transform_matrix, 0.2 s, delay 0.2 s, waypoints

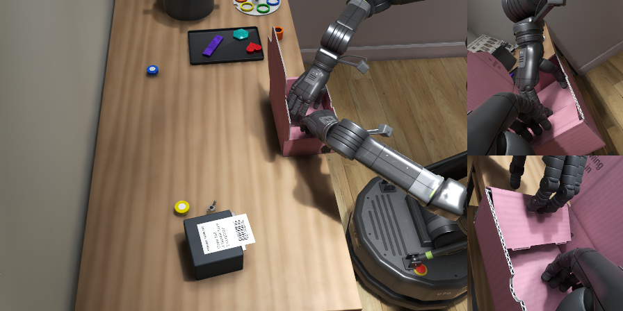R 502 -49 817, 1 0 -100, 73 69 1, 62, tips 13 6 124, 20 84 125, 4 82 125, -13 84 122, -27 87 109. L 498 94 870, 4 -22 -98, -14 97 -22, 44, tips 15 -18 124, 21 -76 125, 4 -78 126, -13 -76 122, -28 -78 109. Base. Camera 783 906 1836, -5 -62 -78, -100 7 0
right matrix: -0.685 0.728 0.012 0.502 0.728 0.685 0.003 -0.049 -0.006 0.011 -1.000 0.817; gripper: 0.062; thumb: 0.013 0.006 0.124; index: 0.020 0.084 0.125; middle: 0.004 0.082 0.125; ring: -0.013 0.084 0.122; little: -0.027 0.087 0.109
left matrix: -0.989 -0.142 0.037 0.498 -0.146 0.965 -0.217 0.094 -0.005 -0.220 -0.975 0.870; gripper: 0.044; thumb: 0.015 -0.018 0.124; index: 0.021 -0.076 0.125; middle: 0.004 -0.078 0.126; ring: -0.013 -0.076 0.122; little: -0.028 -0.078 0.109
base: 0.000 0.000 0.000

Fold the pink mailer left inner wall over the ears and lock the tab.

right matrix: -0.685 0.729 -0.001 0.500 0.729 0.685 -0.002 -0.049 -0.001 -0.002 -1.000 0.805; gripper: 0.059; thumb: 0.015 0.009 0.124; index: 0.021 0.084 0.125; middle: 0.004 0.083 0.125
left matrix: -0.989 -0.143 0.028 0.500 -0.146 0.968 -0.204 0.081 0.003 -0.206 -0.979 0.868; gripper: 0.041; index: 0.021 -0.075 0.125; middle: 0.005 -0.073 0.126
